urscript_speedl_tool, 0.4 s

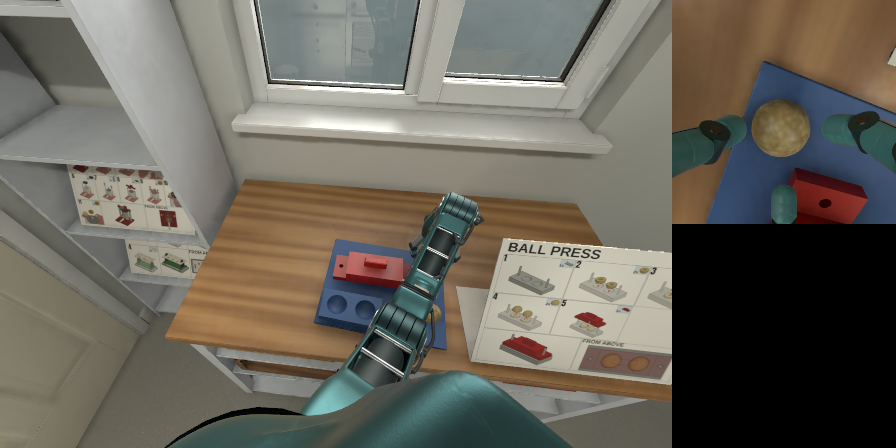R 261 631 448, 0 100 -1, -34 -1 -94, 58, tips 0 -37 153, 32 19 152, -32 19 153. Base. Head -45 49. Camera 688, 0 75 66, 100 0 0

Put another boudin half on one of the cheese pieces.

speedl(in_tool([0.000, -0.001, 0.008, -0.02, -0.01, 0.01]), a=5)
rq_move(155)
set_thumb([0.000, 0.000, 0.000])
set_index([0.000, 0.000, 0.000])
set_middle([0.000, 0.000, 0.000])
set_base([0.000, 0.000, 0.000])
set_head([0.00, 0.00])
